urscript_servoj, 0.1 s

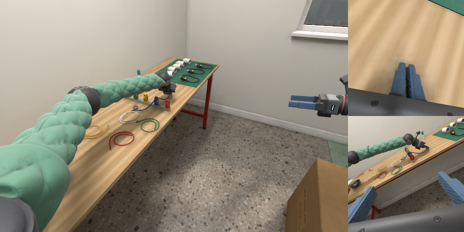R joints 51 36 -38 95 -65 59 -37, 860 -89 1065, 10 97 -20, 96 -15 -24, 110. L joints 75 44 -84 54 -116 43 31, 1105 579 822, 63 13 -76, 20 -98 0, 5. Torso joints 629. Camera 145 42 1405, 72 38 -58, 46 -89 0
servoj([0.8942, 0.6294, -0.6585, 1.6506, -1.1266, 1.0299, -0.6522]) # right
rq_move(0) # right
servoj([1.3164, 0.7731, -1.4633, 0.9352, -2.0187, 0.7575, 0.5330]) # left
rq_move(244) # left
set_torso([0.629])

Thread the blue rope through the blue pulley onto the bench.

servoj([0.8940, 0.6299, -0.6583, 1.6517, -1.1265, 1.0294, -0.6518]) # right
servoj([1.3134, 0.7679, -1.4634, 0.9256, -2.0206, 0.7510, 0.5318]) # left
rq_move(255) # left
